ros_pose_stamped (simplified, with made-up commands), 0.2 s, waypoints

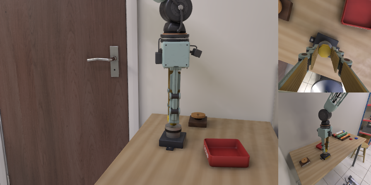R 793 368 104, 0 0 -100, 25 -97 0, 40. Camera 938 -532 391, -27 93 -23, 96 28 -1
pose: {position: {x: 0.7934, y: 0.3680, z: 0.1037}, orientation: {x: 0.992, y: 0.128, z: -0.002, w: 0.000}}
gripper: {position: 0.0398}

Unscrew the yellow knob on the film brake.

pose: {position: {x: 0.7934, y: 0.3682, z: 0.1055}, orientation: {x: 0.992, y: 0.128, z: -0.002, w: 0.000}}
gripper: {position: 0.0507}
